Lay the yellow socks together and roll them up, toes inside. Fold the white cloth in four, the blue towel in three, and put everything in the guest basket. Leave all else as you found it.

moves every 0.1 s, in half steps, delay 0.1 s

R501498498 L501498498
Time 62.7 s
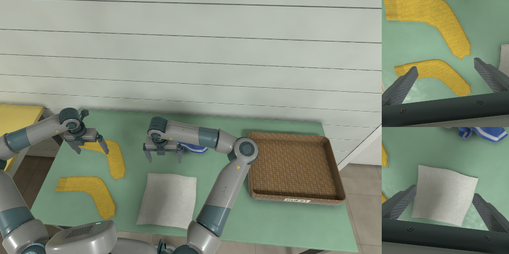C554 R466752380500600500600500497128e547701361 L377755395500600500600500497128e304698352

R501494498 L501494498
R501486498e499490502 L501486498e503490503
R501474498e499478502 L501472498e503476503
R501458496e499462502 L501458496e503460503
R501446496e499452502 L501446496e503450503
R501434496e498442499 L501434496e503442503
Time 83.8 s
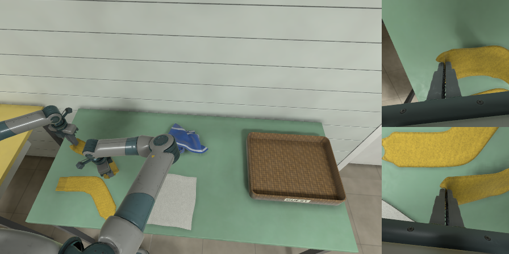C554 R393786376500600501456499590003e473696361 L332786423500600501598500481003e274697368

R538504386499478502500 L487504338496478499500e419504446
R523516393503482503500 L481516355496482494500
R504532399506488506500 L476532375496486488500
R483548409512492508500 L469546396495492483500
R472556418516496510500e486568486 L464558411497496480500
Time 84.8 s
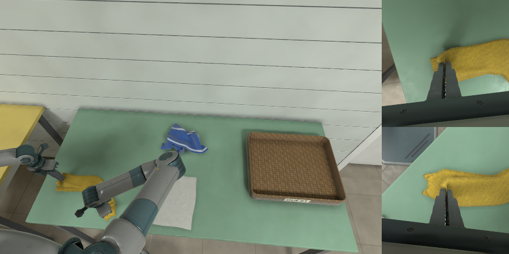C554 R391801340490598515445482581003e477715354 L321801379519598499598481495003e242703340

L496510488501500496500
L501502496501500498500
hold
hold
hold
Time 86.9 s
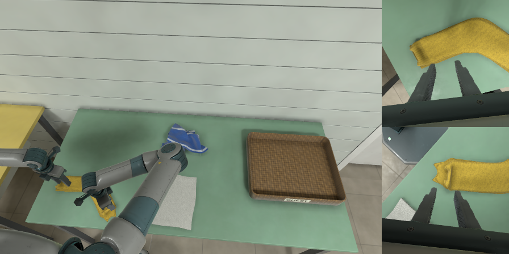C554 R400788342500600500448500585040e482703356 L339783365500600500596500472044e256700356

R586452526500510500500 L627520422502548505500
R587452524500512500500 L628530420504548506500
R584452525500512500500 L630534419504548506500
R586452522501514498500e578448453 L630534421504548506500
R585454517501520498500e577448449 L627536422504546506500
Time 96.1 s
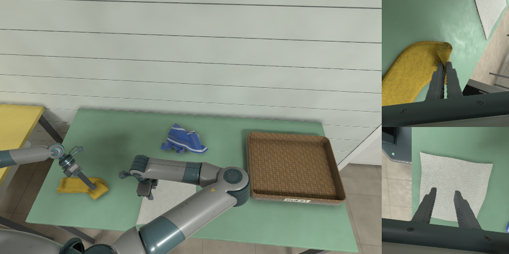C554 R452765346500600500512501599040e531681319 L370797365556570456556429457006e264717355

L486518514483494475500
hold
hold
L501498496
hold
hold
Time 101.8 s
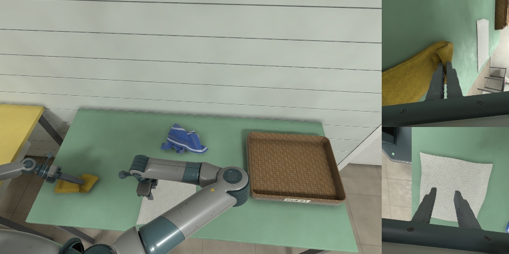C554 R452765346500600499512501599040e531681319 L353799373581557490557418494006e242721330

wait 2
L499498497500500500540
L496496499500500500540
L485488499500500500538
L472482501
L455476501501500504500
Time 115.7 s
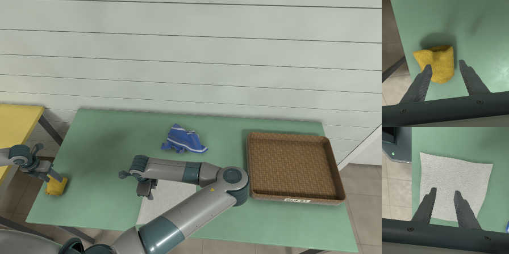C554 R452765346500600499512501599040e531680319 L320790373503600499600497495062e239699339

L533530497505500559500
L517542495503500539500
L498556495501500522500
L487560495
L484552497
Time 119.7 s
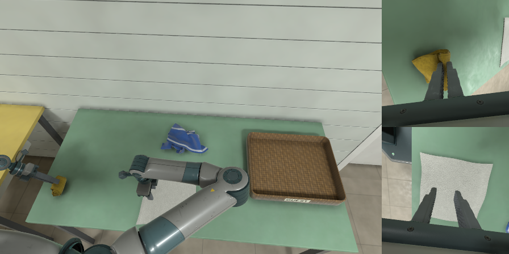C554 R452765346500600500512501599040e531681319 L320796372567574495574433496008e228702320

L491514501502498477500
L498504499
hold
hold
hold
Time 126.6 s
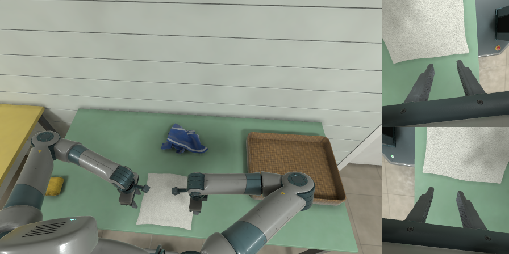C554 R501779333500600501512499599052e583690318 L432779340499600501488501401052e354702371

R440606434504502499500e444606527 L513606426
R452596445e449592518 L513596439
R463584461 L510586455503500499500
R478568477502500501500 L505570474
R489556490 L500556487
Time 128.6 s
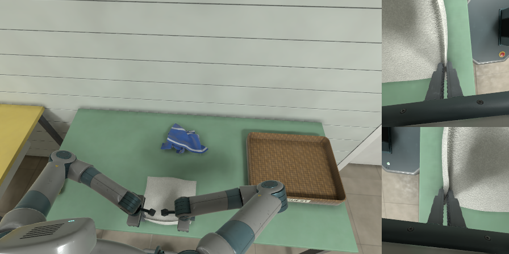C554 R490805324501600503513497599007e571715323 L436805329501600503487503401007e360725363

R500442511496500501495 L501442509
R501458504 L501458504496500501500
hold
R498492499
hold
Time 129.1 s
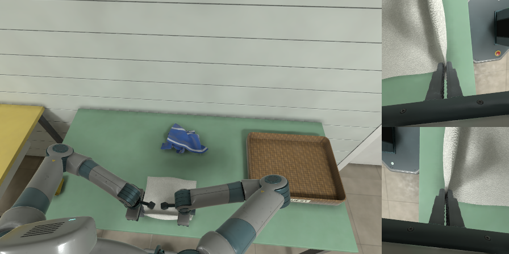C554 R490796326500600501513499599004e572709325 L436797331500600500487500401006e360718366

hold
hold
L499498497
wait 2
R499482508496500501500 L501482509498500499500
R501464522493500502500e501458515 L502462524494500500500
R504438548487500502500e507432522 L506436549487500502500
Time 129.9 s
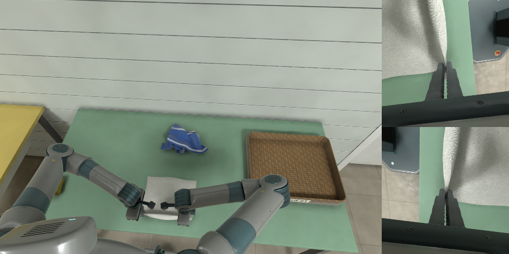C554 R490796326500600500513500599004e572708325 L436796332500600500487500401006e360718367

R509426571480498502500 L509424571482500504500
R512438598471500503500 L512436598473500503500
R515464613466500505500 L514462617469500504500
R512496621464500506500 L515498626465500504500
R513520619466500505500 L518522623465500503500
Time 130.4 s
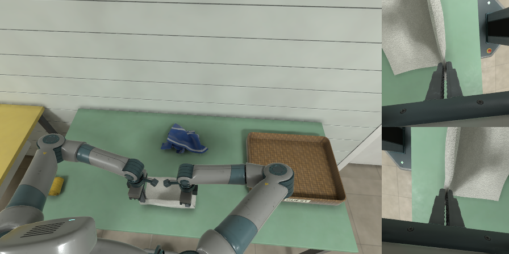C554 R493785341499599485513515598004e572695330 L438784348498599485487485402006e357705371

R512540604471500505500 L516542605469500504500
R510552586473500503500 L511554589473500503500
R509560565480500503500 L508562567480500502500
R507560547485500501500e445540529 L505564551487500502500
R505552529489500500500e457532521 L503556533491500501500
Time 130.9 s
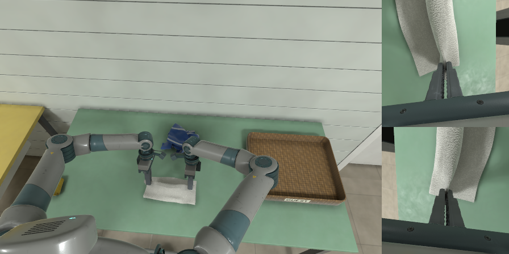C554 R495792363495593463511538592004e561699339 L442792370495593462488462408006e366709371

R502538518 L502542520
R501522509 L499524508
L499510504500500500500
L498502499
hold
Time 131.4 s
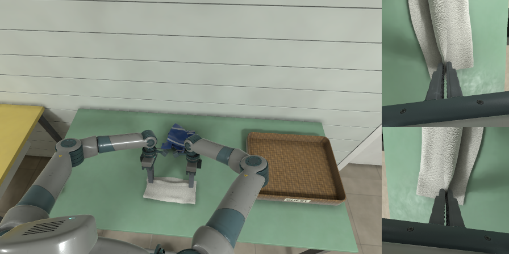C554 R496800368494591458511542590004e555704341 L443801375495591458488458410006e372714370

L499498497502500501500
hold
hold
R499498497498500499500
hold
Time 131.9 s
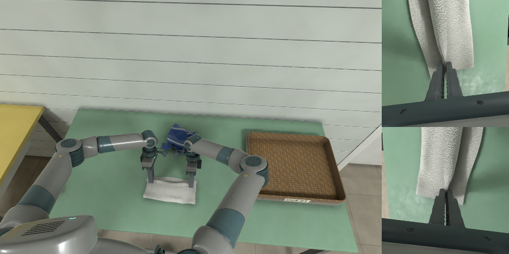C554 R496800368494591459511542590004e555704341 L443801375494591459489458410006e372714370

hold
hold
R499490502504500501540 L497492501503500499540
R500476506509500499540 L499482504504500499540
R501454515518500498535 L500464511511500498540
R500434519527502495500 L503446516518500498500e481458512
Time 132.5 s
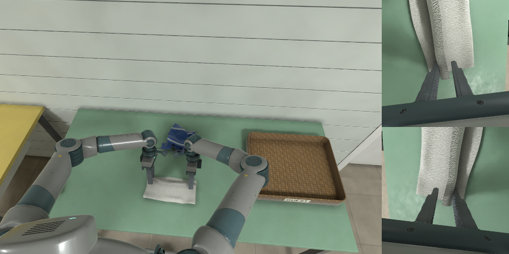C554 R496799369494591460511541591044e556703341 L442800375495591460488459409043e371713370

R486422521537512492500 L502424518527500497500e471440517
R467422516541526487500 L500408517531500496500
R433446508536550483500 L497398520534500495500
R404474502526572480500 L489396530532500494500
R378504497517592481500e413544548 L479408552527500497500
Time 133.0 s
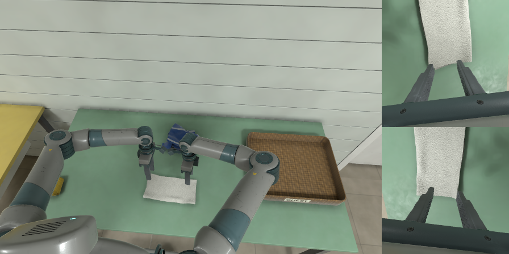C554 R492786373498599484526516595052e561693340 L443785379497597477488477404052e365701373

R362518496513604481500e390562552 L470424572520500497500
R356526494510610482500e378568550 L462440590515500499500
R354528493512612485500e369560547 L457448599511500498500
R357528492514612486500e363556541 L454450607511500498500
R361530491515610488500e364554531 L456452607511500498500
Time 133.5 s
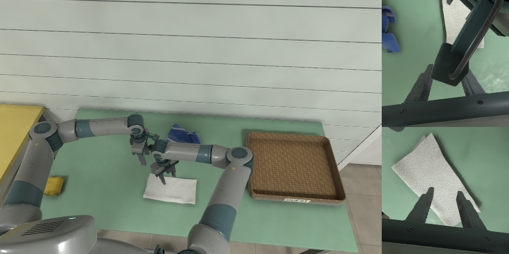C554 R465789372504600493584500554052e540703351 L437769395499600492487492401052e358690374

R377532493516596491500 L467456605511500500500
R401536493513580494500 L480462603511500500500
R437542493510552495500 L512472600
R468548495507530498500 L542482598
R491550497 L566492589
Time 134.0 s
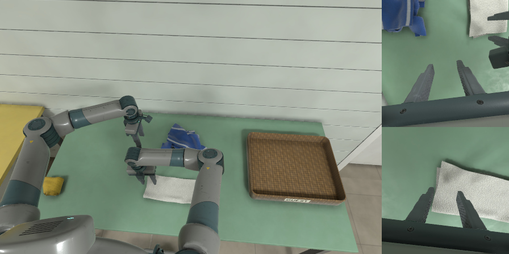C554 R440796371509600497599491491052e516713355 L431761417501600499487499401052e358684375

R503548497 L573496581e628500509
R505538498 L565498563e617496505
R503528497 L548498544e593496501
R501516498500500500500 L526498522e556502498
R501506498 L512496508
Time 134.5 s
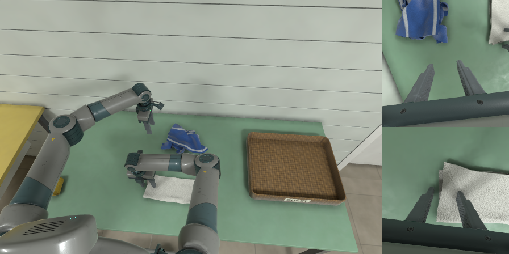C554 R439806371509600499599491486052e514719353 L444760434500600499487499401052e381683377

hold
hold
hold
hold
hold
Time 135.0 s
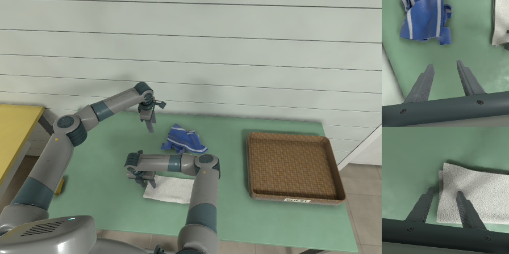C554 R439806371509600498599491486052e513719353 L445760435500600500487500401052e383684377

L501498498
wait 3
R503504497500500500460
R505504498500500500460
R508504496500500500460
R508506494499500502493
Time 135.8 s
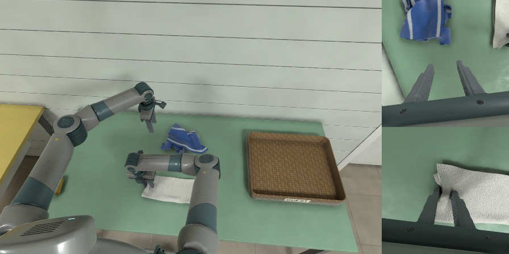C554 R440806371510600499598490486014e514719353 L445760435500600500487500401052e383684377

R510506495499500502495
R515502495499500502495
R517482495500500506495
R521460495502500511495
R518444496504500514500e556472498
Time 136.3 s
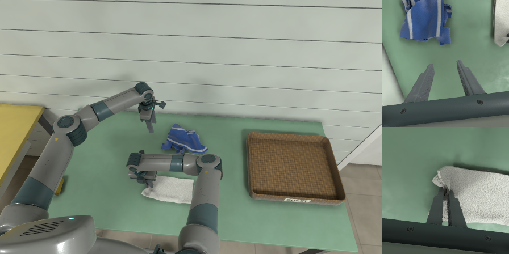C554 R442805371508600498599491486009e516719352 L445760435501600500487500401052e383684377

R517442495504500514500e551470499
R510458497
R503478497
hold
hold
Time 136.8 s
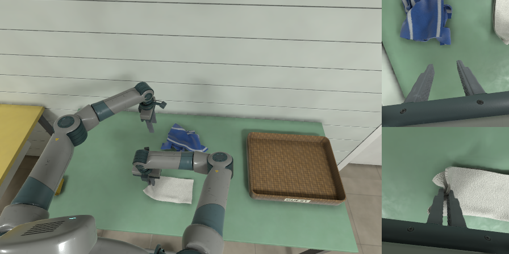C554 R445796370500600500599500486008e526714352 L446760435500600500487500401052e383683377

hold
hold
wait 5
R501498496
hold
hold
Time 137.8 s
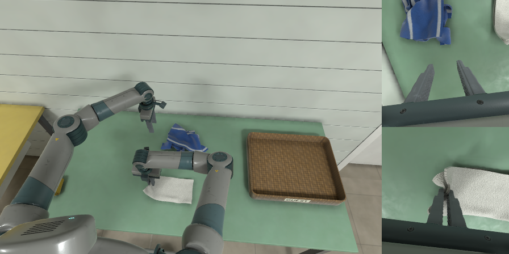C554 R445796370500600500599500486008e526714352 L445760435500600500487500401052e383683377

hold
hold
R511482498499498504500
R527460497499496508500
R553432495502494513500
R579420492502490520500
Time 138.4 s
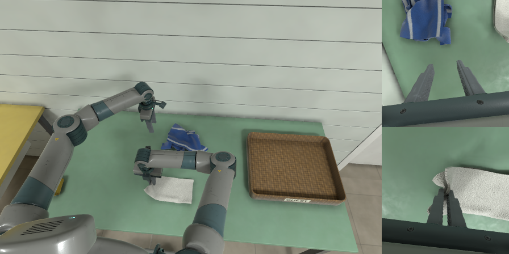C554 R447792370498600500599502487008e529713351 L445760435501600500487500401052e383683377

R606434487503488527500
R626462485503486533500e676476405
R633496483504486535500
R629522484505488534500
R613544487506490532500
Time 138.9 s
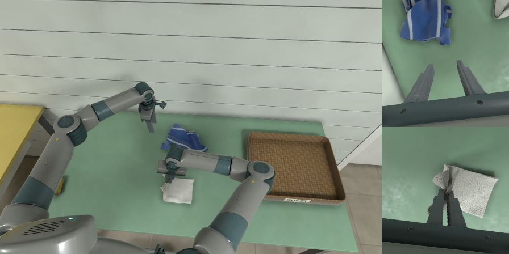C554 R470783368477597502597523496008e560707337 L446760435500600500487500401052e383683377

R593556488505492527500
R573564492505494521500
R553564495505496517500
R535556496504498512500
R522542497
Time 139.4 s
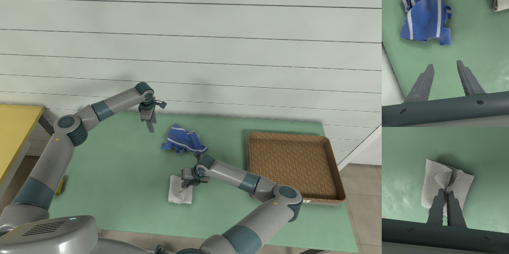C554 R488795366460592503592540502008e579711315 L446760435500600500487500401052e383684377

R511524498
hold
hold
R499498497
hold
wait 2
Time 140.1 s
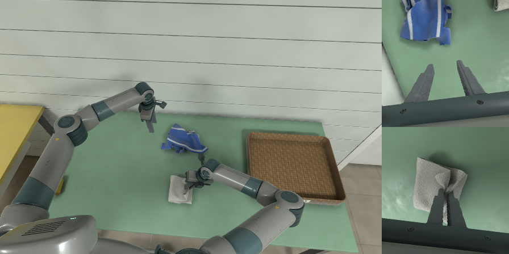C554 R490800366458591504591542502008e581713311 L446760435500600500487500401052e383684377

hold
R496496499
R494496498
hold
R496498499
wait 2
R501490498499500497540
R506478496498500493540
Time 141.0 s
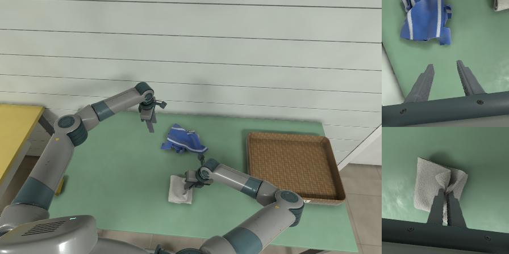C554 R490800366458591504591542502008e581713311 L446760435500600500487500401052e383684377

R514454496500500483536e498466523
R520434497499498474500
R523412508500492464500
R522402521499484460500
R526404552504464465500
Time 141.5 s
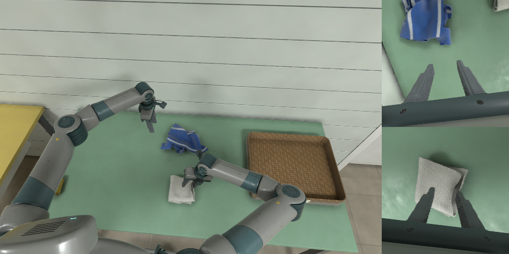C554 R493790366470595503595530503048e581706315 L446760435500600500487500401052e383683377

R530416583507444473500
R534432609510426484500
R534444626512416491500e458452559
R535450635513410498500
R534452639513408498500
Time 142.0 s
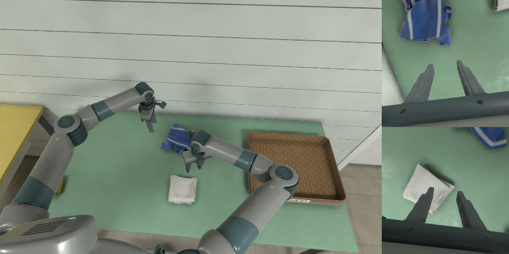C554 R500774383487599501590512542052e574694329 L446760435500600500487500401052e383684377

R534450639515406499500
R534452639515406499500
R534454633515410499500
R531458623513416498500
R525466598511434498500e428482553
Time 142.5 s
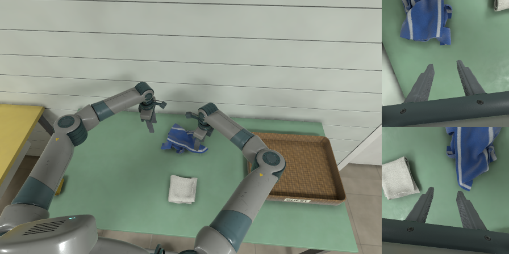C554 R508764413486599500544506590052e562689340 L446760435500600500487500401052e383683377

R516474569509452499500
R509484539507474498500
hold
hold
hold
